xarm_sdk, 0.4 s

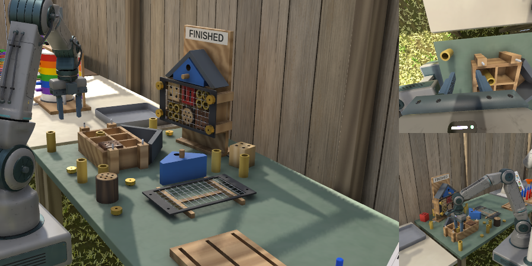R 375 345 133, 1 -1 -100, 100 -9 1, 48. Base. Camera -269 -1219 597, 58 76 -30, 80 -60 3
arm.set_servo_cartesian([375.5, 345.3, 132.6, 179.3, 0.2, 84.8])
arm.set_gripper_position(372)
base.move(0.0, 0.0, 0.0)

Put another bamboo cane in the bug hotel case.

arm.set_servo_cartesian([326.1, 386.2, 112.2, 179.7, -0.1, 84.9])
